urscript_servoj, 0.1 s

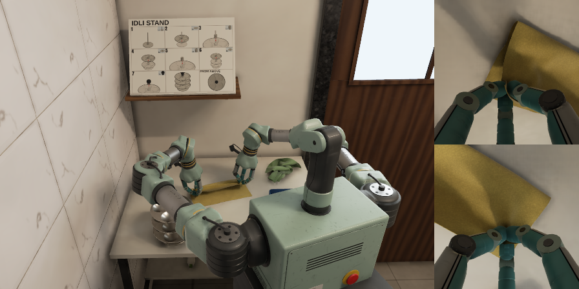R joints 89 19 -97 70 -113 83 -60, 630 -78 53, 13 16 -98, -5 -98 -17, 0, tips 0 -6 147, 6 2 146, -10 6 148. L joints 92 24 -103 69 -104 82 -14, 625 131 52, 7 -16 -98, 82 -54 15, 0, tips 0 8 148, 5 -4 149, -5 -5 148. Torso joints 308. Base. Camera -492 425 959, 81 -28 -51, -34 -94 -2
servoj([1.5517, 0.3367, -1.6953, 1.2196, -1.9690, 1.4568, -1.0445]) # right
rq_move(255) # right
set_thumb([0.000, -0.006, 0.147]) # right
set_index([0.006, 0.002, 0.146]) # right
set_middle([-0.010, 0.006, 0.148]) # right
servoj([1.6030, 0.4208, -1.7983, 1.2092, -1.8132, 1.4336, -0.2444]) # left
rq_move(255) # left
set_thumb([0.000, 0.008, 0.148]) # left
set_index([0.005, -0.004, 0.149]) # left
set_middle([-0.005, -0.005, 0.148]) # left
set_torso([0.308])
set_base([0.000, 0.000, 0.0000])

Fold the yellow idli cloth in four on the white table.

servoj([1.5286, 0.3368, -1.7147, 1.2392, -1.9504, 1.4887, -1.0405]) # right
rq_move(245) # right
set_thumb([0.000, 0.009, 0.138]) # right
set_index([-0.011, -0.006, 0.135]) # right
set_middle([0.009, -0.006, 0.135]) # right
servoj([1.5804, 0.4436, -1.8123, 1.2857, -1.8328, 1.4218, -0.1835]) # left
rq_move(232) # left
set_thumb([0.000, -0.009, 0.138]) # left
set_index([-0.015, 0.009, 0.133]) # left
set_middle([0.015, 0.008, 0.134]) # left
set_base([0.000, 0.000, 0.0001])
